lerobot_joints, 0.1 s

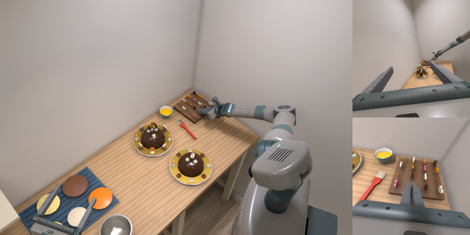R joints -23 66 -2 75 44 -12 -148, 490 -808 929, 71 -29 -64, -37 -93 0, 5. L joints 44 28 -14 86 -68 77 -59, 684 133 1337, 11 -99 -7, -99 -10 -8, 128. Torso joints 931. Base. Camera 207 482 2342, 21 -63 -75, -93 -37 5
{"right_j1.pos": -22.5, "right_j2.pos": 65.8, "right_j3.pos": -1.6, "right_j4.pos": 75.4, "right_j5.pos": 44.4, "right_j6.pos": -12.4, "right_j7.pos": -147.8, "right_grip.pos": 4, "left_j1.pos": 44.3, "left_j2.pos": 27.9, "left_j3.pos": -13.6, "left_j4.pos": 85.7, "left_j5.pos": -67.6, "left_j6.pos": 77.4, "left_j7.pos": -59.2, "left_grip.pos": 100, "t1.pos": 930.9, "forward.pos": 0.0, "left.pos": 0.0, "turn_left.pos": 0.0}

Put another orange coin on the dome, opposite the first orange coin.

{"right_j1.pos": -22.4, "right_j2.pos": 65.9, "right_j3.pos": -1.8, "right_j4.pos": 75.2, "right_j5.pos": 44.7, "right_j6.pos": -11.9, "right_j7.pos": -147.8, "right_grip.pos": 5, "left_j1.pos": 44.3, "left_j2.pos": 27.9, "left_j3.pos": -13.6, "left_j4.pos": 85.6, "left_j5.pos": -67.6, "left_j6.pos": 77.4, "left_j7.pos": -59.3, "left_grip.pos": 100, "t1.pos": 930.8, "forward.pos": 0.0, "left.pos": 0.0, "turn_left.pos": 0.0}
